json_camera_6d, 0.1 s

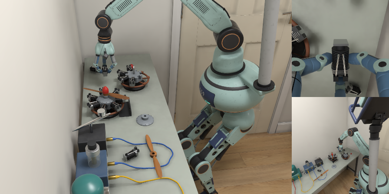R -202 -136 1458, -7 83 56, -94 -24 25, 26, tips 0 -22 146, 18 11 146, -17 10 145. Base. Camera 1618, 0 -82 -57
{"arm": {"position": [-0.202, -0.136, 1.458], "rotation": [-0.343, 0.504, -0.793, -0.937, -0.245, 0.250], "gripper": 0.026, "thumb": [0.000, -0.022, 0.146], "index": [0.018, 0.011, 0.146], "middle": [-0.017, 0.010, 0.145]}, "base": [0.000, 0.000, 0.000]}

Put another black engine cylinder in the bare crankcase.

{"arm": {"position": [-0.148, -0.171, 1.462], "rotation": [-0.531, 0.458, -0.713, -0.845, -0.339, 0.413], "gripper": 0.010, "thumb": [0.000, -0.011, 0.141], "index": [0.004, 0.001, 0.139], "middle": [-0.005, 0.004, 0.140]}, "base": [0.000, 0.000, 0.000]}
